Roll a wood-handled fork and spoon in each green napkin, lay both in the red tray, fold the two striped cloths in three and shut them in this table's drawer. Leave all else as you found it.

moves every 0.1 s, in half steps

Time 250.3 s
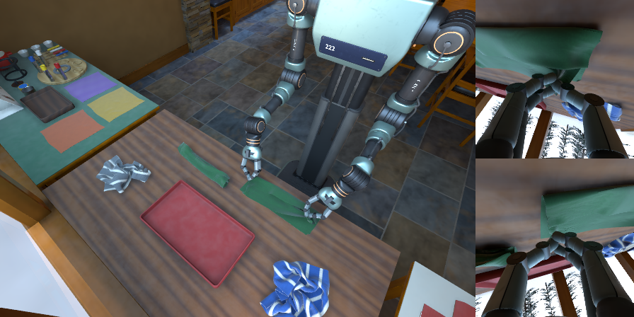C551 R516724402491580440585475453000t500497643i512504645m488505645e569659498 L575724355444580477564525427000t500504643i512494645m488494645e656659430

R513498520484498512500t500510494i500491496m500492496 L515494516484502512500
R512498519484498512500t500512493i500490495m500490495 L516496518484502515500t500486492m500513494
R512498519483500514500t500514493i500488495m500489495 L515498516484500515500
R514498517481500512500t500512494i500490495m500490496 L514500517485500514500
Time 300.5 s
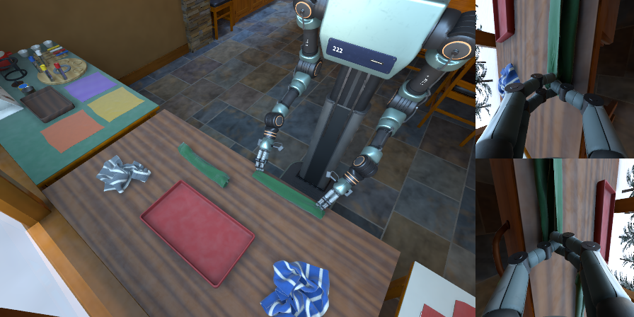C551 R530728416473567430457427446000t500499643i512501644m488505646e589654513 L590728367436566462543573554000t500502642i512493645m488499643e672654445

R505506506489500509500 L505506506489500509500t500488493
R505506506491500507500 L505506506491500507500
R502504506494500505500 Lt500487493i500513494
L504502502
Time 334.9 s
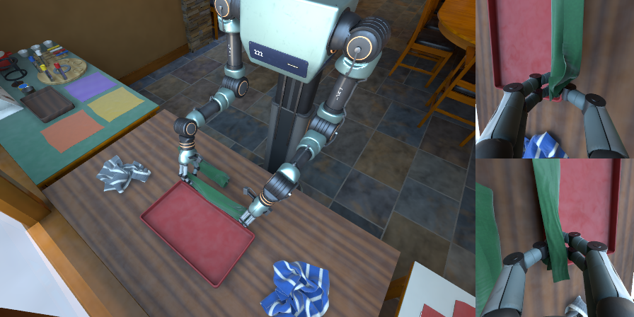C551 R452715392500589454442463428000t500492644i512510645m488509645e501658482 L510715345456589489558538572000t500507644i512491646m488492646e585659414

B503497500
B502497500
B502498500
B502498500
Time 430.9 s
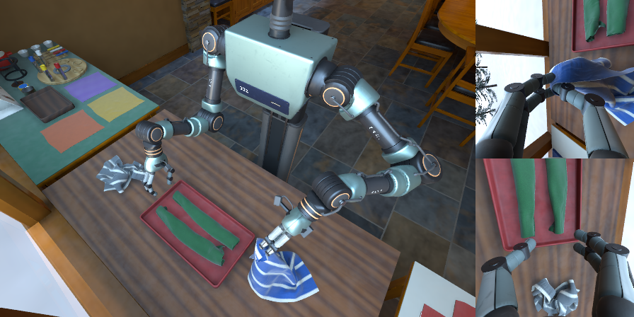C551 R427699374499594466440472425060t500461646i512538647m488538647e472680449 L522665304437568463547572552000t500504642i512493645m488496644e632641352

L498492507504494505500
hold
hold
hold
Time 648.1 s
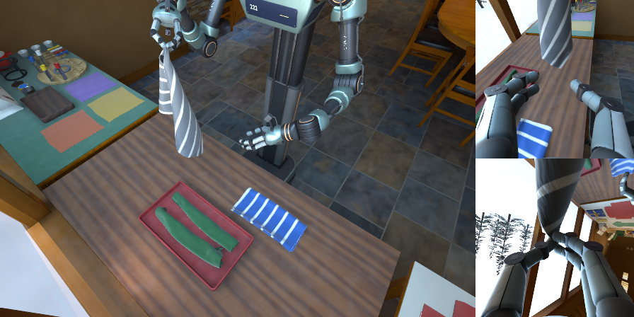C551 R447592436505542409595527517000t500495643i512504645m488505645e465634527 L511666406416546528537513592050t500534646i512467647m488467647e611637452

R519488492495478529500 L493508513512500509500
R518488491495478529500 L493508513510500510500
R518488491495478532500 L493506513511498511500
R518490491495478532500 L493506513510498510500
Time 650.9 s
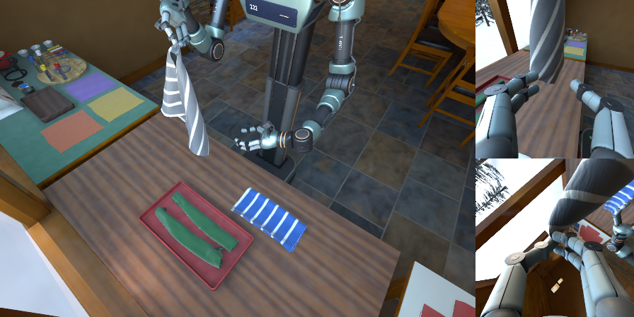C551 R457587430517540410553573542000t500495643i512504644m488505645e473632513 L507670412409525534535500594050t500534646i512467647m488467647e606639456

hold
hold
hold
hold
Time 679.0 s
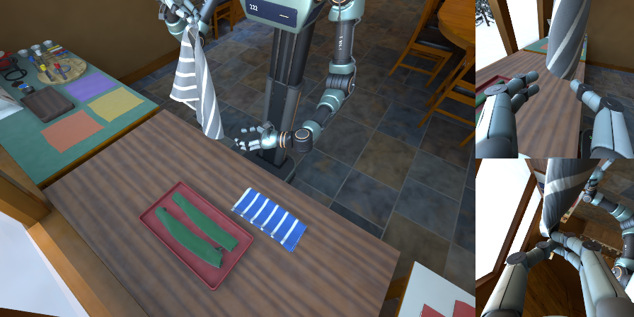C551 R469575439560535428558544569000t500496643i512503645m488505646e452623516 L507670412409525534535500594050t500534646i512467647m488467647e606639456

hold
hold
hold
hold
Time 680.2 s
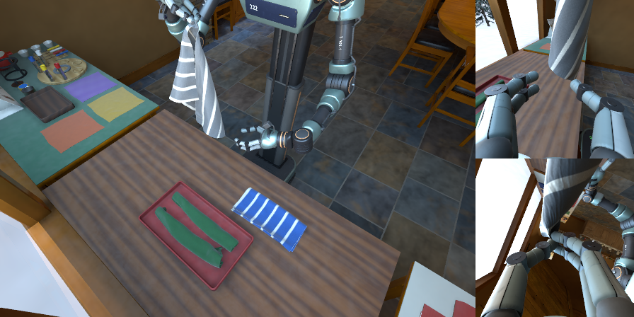C551 R469575439560535428558544569000t500496643i512503645m488505646e452623516 L507670412409525534535500594050t500534646i512467647m488467647e606639456

hold
hold
hold
hold
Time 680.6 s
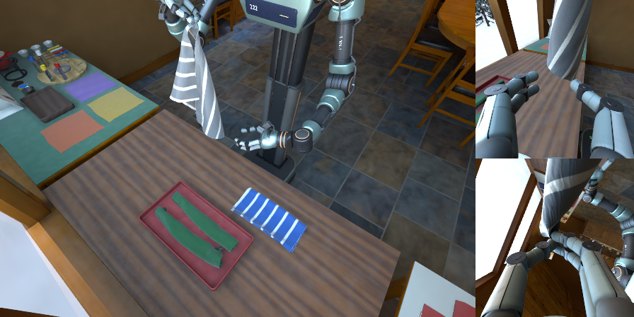C551 R469575439560535428558544569000t500496643i512503645m488505646e452623516 L507670412409525534535500594050t500534646i512467647m488467647e606639456

hold
hold
hold
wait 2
L497498500500504500500t500503500i500497500m500497500
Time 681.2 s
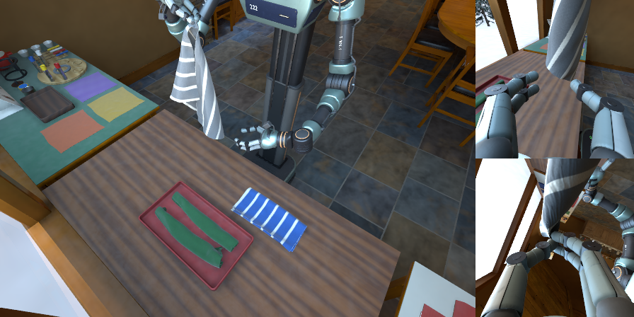C551 R469575439560535428558544569000t500496643i512503645m488505646e452623516 L507670412409525534535500594050t500534646i512467647m488467647e606639456

L493498495500508500500m500496500
L489498493500510500500t500505500i500495500m500494500
L488500494499512498500t500503500i500497500m500497500
L488500497499512498500t500506500i500494500m500495500
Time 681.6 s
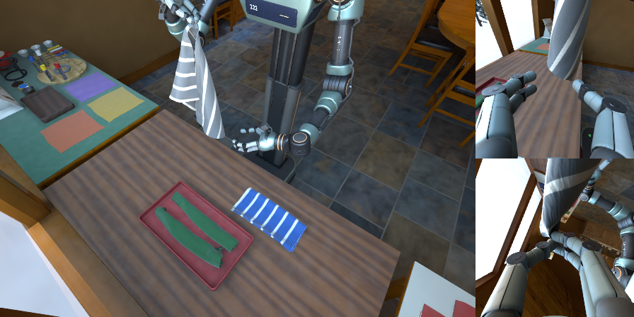C551 R469575439560535428558544569000t500496643i512503645m488505646e452623516 L505670411412525540541500591058t500538646i512463647m488463647e601639452

L486500498499510498500t500504500i500496500
L487500500500510500500t500506500i500494500m500494500
L486500501500510500500t500503500i500497500m500496500
L484500502500512500500t500506500i500494500m500494500
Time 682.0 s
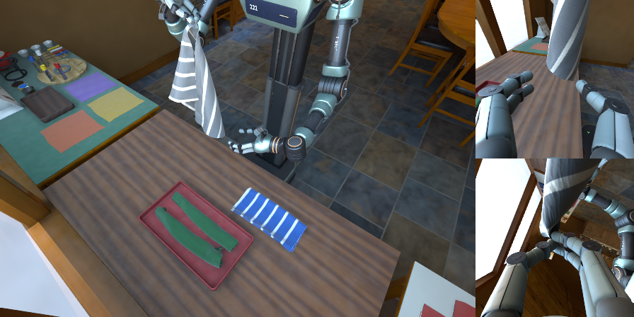C551 R469575439560535428558544569000t500496643i512503645m488505646e452623516 L502671411415525546548500588069t500543646i512458647m488458647e595639449

L482500504499512498500
L484502505499510498500t500506500i500493500m500494500
L483502508499510498500i500496500
L483500508499510498500t500506500i500494500m500494500
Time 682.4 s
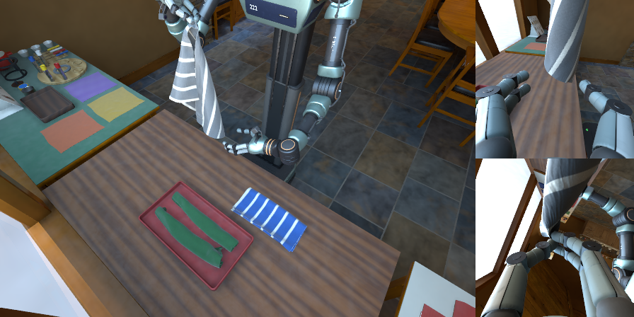C551 R469575439560535428558544569000t500496643i512503645m488505646e452623517 L498671412419526553555500584080t500549646i512452647m488452647e589638446

L483500508500510500500
L485502510500510500500t500506499i500494499m500494499
L482502509500512500500t500503499i500497499m500497499
L483502511499512498500t500506500i500494500m500494500
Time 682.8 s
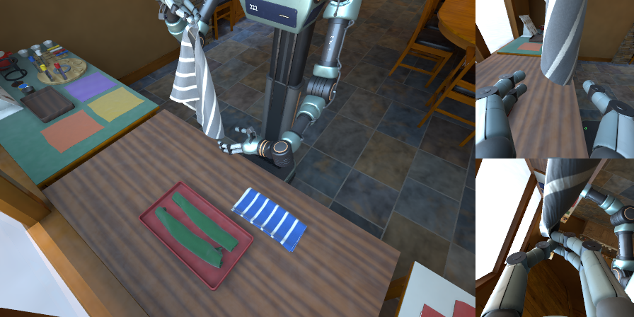C551 R469575439560535428558544569000t500496643i512503645m488505646e452623517 L495672413423526558560500580091t500554646i512447647m488447647e582637443

L483502514499510498500t500504500i500496500
L484502515
L484502518m500499500
L479504522
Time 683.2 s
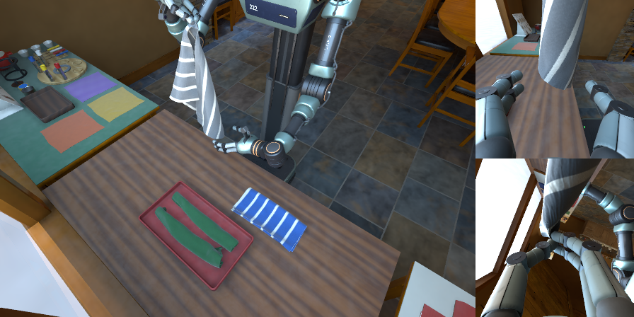C551 R469575439560535428558544569000t500496643i512503645m488505646e452623517 L491673416427527562565500576099t500559645i512443647m488442647e578636443

L476506521
L473506524
L471506525
L469508529
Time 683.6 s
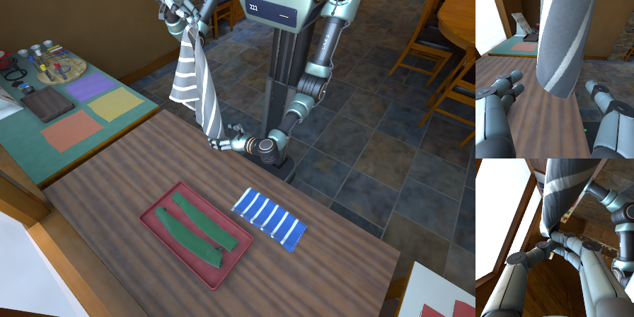C551 R469575439560535428558544569000t500496643i512503645m488505646e452623517 L485674421426527562564500576099t500559645i512442647m488442647e574637446

L468508530
L468508530
L469508529
L481504518
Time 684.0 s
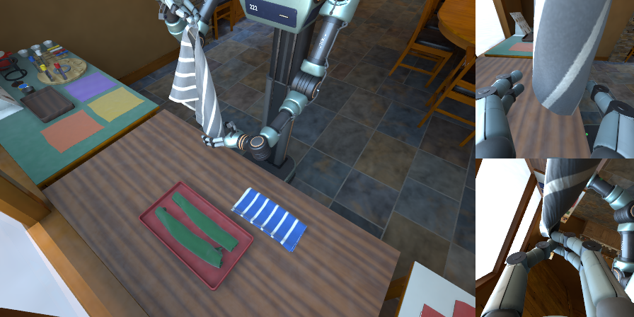C551 R469575439560535428558544569000t500496643i512503645m488505646e452623517 L478677426427527562565499576099t500559645i512442647m488442647e569637449

hold
L501498502
hold
hold
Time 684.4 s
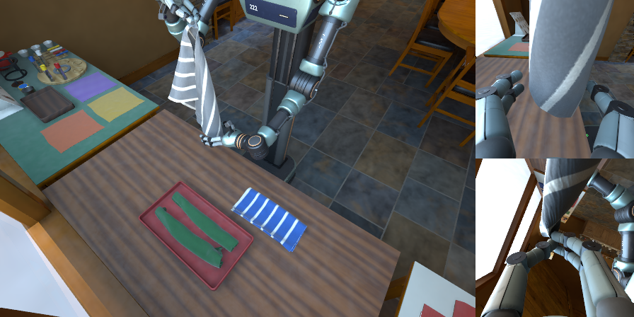C551 R469575439560535428558544569000t500496643i512503645m488505646e452623517 L477677427426527562564500576099t500559645i512442647m488442647e568637450

hold
hold
L504498502
hold
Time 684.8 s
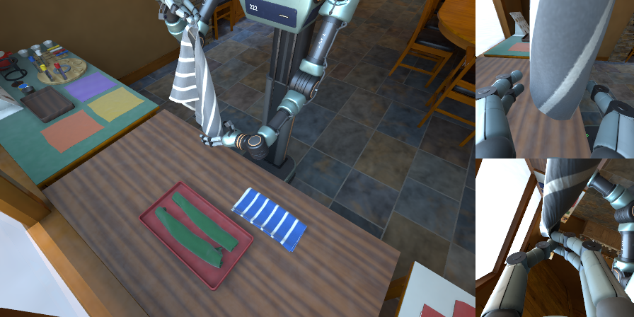C551 R469575439560535428558544569000t500496643i512503645m488505646e452623517 L477677427426527562564500576099t500559645i512442647m488442647e568637450

hold
hold
hold
hold
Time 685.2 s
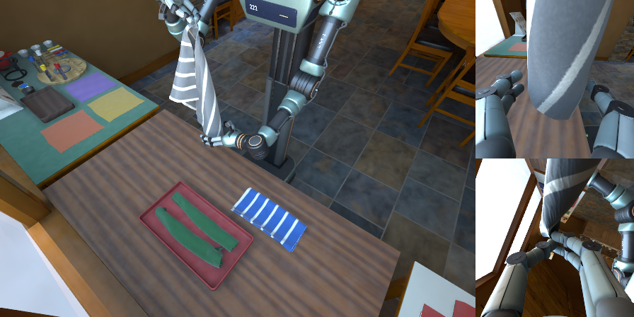C551 R469575439560535428558544569000t500496643i512503645m488505646e452623517 L477677427426527562564500576099t500559645i512442647m488442647e569637450

hold
hold
hold
hold
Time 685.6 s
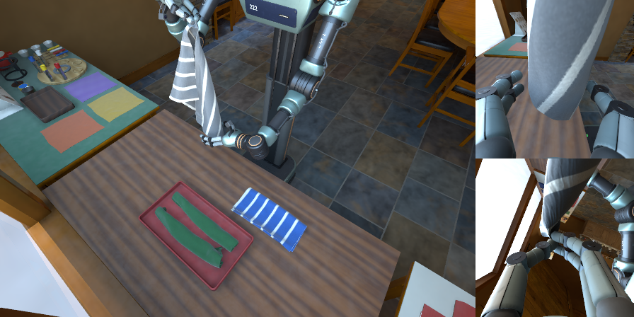C551 R469575439560535428558544569000t500496643i512503645m488505646e452623517 L477677427426527562564500576099t500559645i512442647m488442647e569637450

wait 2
Lt500498500i500501500
Lt500492501i500505501m500505501
Lt500497500i500501500m500501500
L502496503t500492501i500506501m500506501
Lt500502499i500500499m500500499
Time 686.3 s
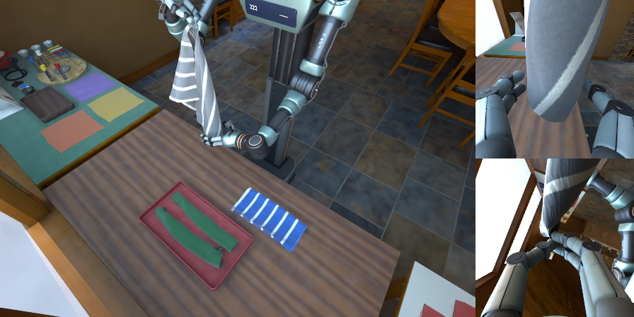C551 R469575439560535428558544569000t500496643i512503645m488505646e452623517 L477677427426527562564500576089t500552646i512446647m488446647e569637450

Lt500498500i500503500m500502500
L501498502t500504499i500498499m500498499
Lt500501500i500501500m500500499
Lt500495500i500505500m500505500
Lt500496500i500504500m500505500
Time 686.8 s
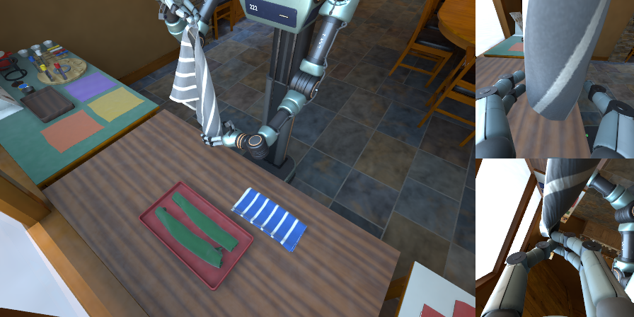C551 R469575439560535428558544569000t500496643i512503645m488505646e452623517 L477677427426527562564500576089t500553646i512448647m488447646e569637450

Lt500495500i500503500
L502498503t500501500
Lt500497500i500504500m500504500
Lt500501500i500501500m500501500
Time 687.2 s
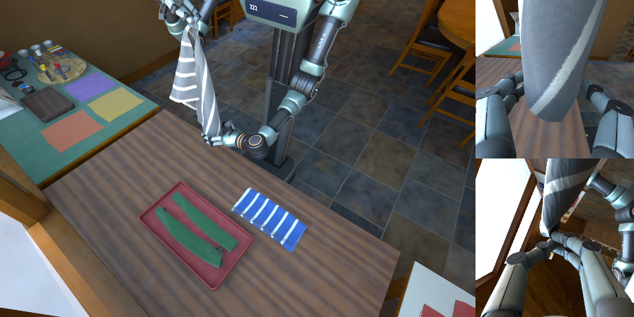C551 R469575439560535428558544569000t500496643i512503645m488505646e452623517 L477677428426527562564500576083t500550646i512451647m488451647e569637450

Lt500495500i500505500m500505500
Lt500486500i500511500m500512500
Lt500479498i500517499m500517499
Lt500485498i500513499m500513499
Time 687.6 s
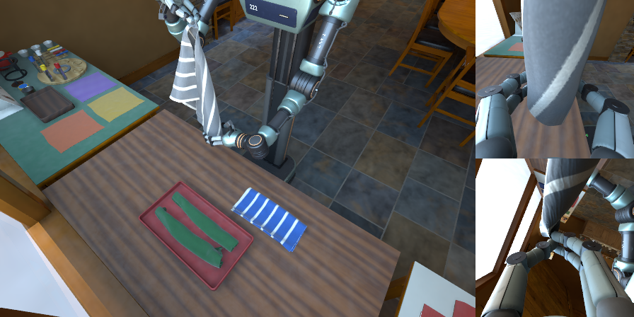C551 R469575439560535428558544569000t500496643i512503645m488505646e452623517 L477677428426527562564500576067t500542646i512458647m488458647e569637450

Lt500490498i500510499m500510499
L504496502t500499500i500502500m500502500
Lt500508502i500494501m500494501
Lt500515502i500488501m500487501
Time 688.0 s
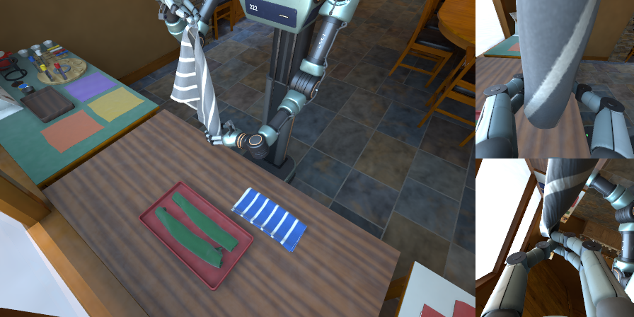C551 R469575439560535428558544569000t500496643i512503645m488505646e452623517 L478676428426527562564500576047t500531644i512468646m488468646e569637451

L501498502t500514501i500488500
hold
hold
Li500499500
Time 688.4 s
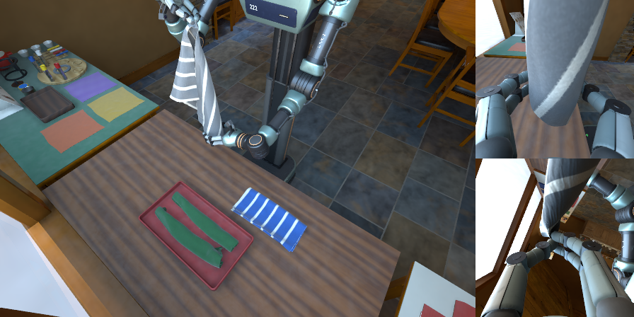C551 R469575439560535428558544569000t500496643i512503645m488505646e452623517 L478676428426527562564500576071t500545646i512456646m488457647e569637451

Lt500498500i500503500m500502500
Lt500495500i500504500m500503500
Lt500488499i500509500m500509499
Lt500482497i500514499m500514498
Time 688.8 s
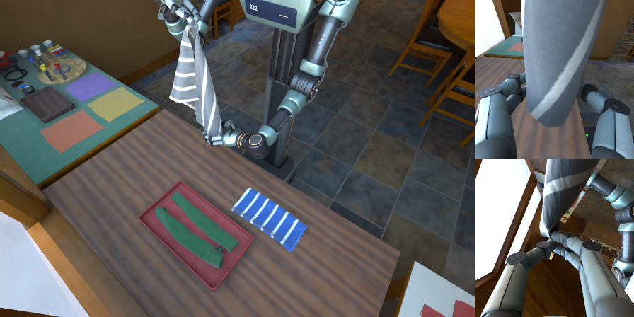C551 R469575439560535428558544569000t500496643i512503645m488505646e452623517 L478676428426527562564500576063t500540645i512460646m488460647e569637451

L502498503t500485498
Li500509499m500509499
Li500506500m500506500
Lt500499501
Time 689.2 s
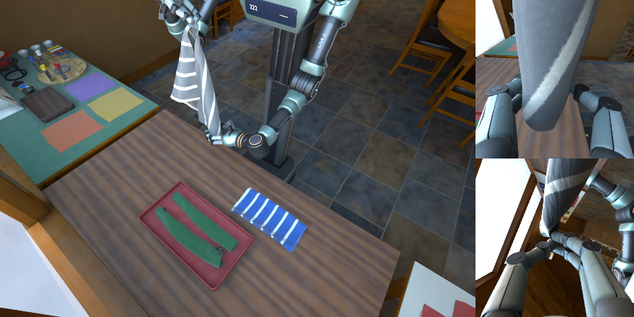C551 R469575439560535428558544569000t500496643i512503645m488505646e452623517 L478676428426527562564500576037t500526643i512472645m488472645e569637451

Lt500502501i500500501m500500501
Lt500507502i500494501m500494502
Lt500510501i500491501m500491501
Lt500509501m500492501
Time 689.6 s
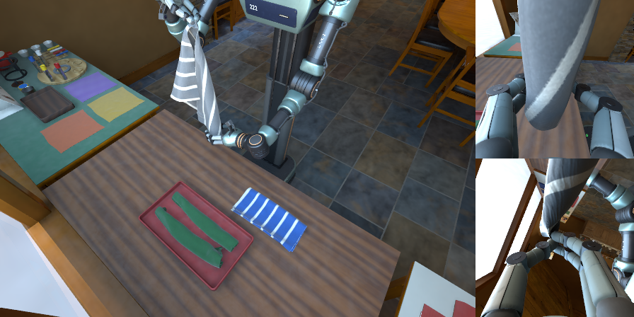C551 R469575439560535428558544569000t500496643i512503645m488505646e452623517 L478676428426527562564500576045t500531645i512469647m488469647e569637451

Li500495500
hold
hold
Lt500498500i500502500m500502500
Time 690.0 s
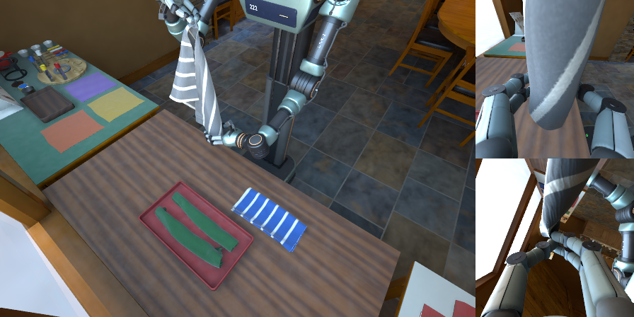C551 R469575439560535428558544569000t500496643i512503645m488505646e452623517 L478676428426527562564500576055t500536645i512465647m488465647e569637451

Lt500495499i500504499m500504499
Lt500489498i500509499m500509498
Lt500486497i500511498m500511498
Lt500487497i500510498m500510498
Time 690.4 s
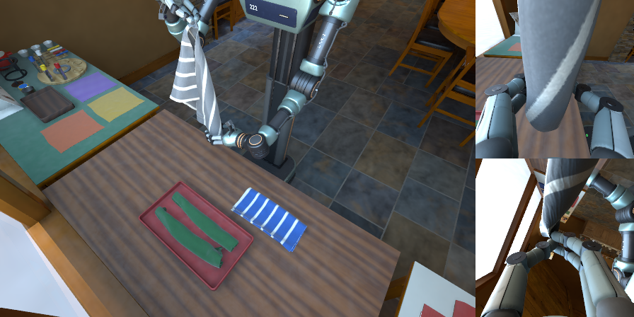C551 R469575439560535428558544569000t500496643i512503645m488505646e452623517 L478676428426527562564500576038t500527644i512472646m488472645e569637451

Lt500492499i500508499m500508499
L502498503i500504500
Lt500501501i500501501m500501501
Lt500506502i500496501m500496501
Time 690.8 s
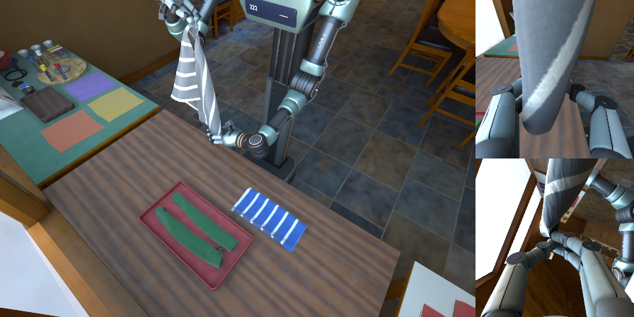C551 R469575439560535428558544569000t500496643i512503645m488505646e452623517 L478676428426527562564500576023t500519643i512479645m488480645e569637451

Lt500509503i500494502m500493502
hold
hold
Lt500500501i500499500m500499500
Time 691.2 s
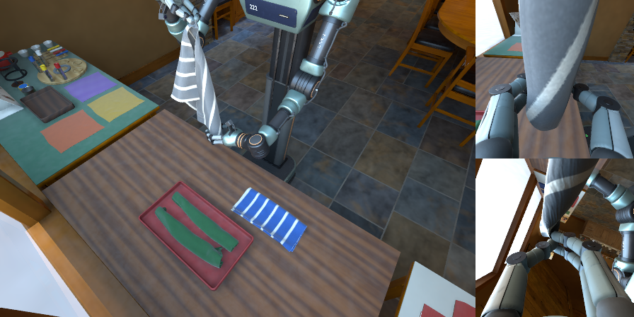C551 R469575439560535428558544569000t500496643i512503645m488505646e452623517 L478676428426527562564500576037t500528646i512473647m488473646e569637451

Lt500495498i500504499m500504499
Lt500490497i500508498m500507498
Lt500487496i500510498m500510498
Lt500489497i500509498m500509498
